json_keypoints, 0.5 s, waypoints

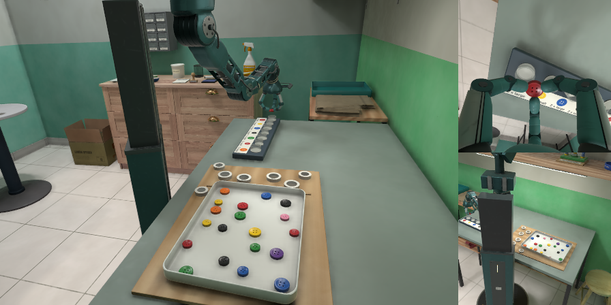R 480 412 85, -1 -1 -100, -56 -83 1, 25, tips 0 -21 137, 18 10 137, -18 11 137. Base. Camera -19 -975 509, 17 90 -41, 98 -21 -4
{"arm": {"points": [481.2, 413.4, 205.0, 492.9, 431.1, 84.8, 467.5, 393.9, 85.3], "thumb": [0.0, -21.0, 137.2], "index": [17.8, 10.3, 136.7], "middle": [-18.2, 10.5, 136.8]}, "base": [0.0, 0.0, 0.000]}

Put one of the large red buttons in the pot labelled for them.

{"arm": {"points": [487.4, 428.2, 198.7, 495.4, 440.9, 78.7, 478.6, 415.5, 78.7], "thumb": [0.0, -14.1, 133.4], "index": [8.8, 3.3, 129.7], "middle": [-9.2, 3.5, 129.8]}, "base": [0.1, 0.0, 0.000]}
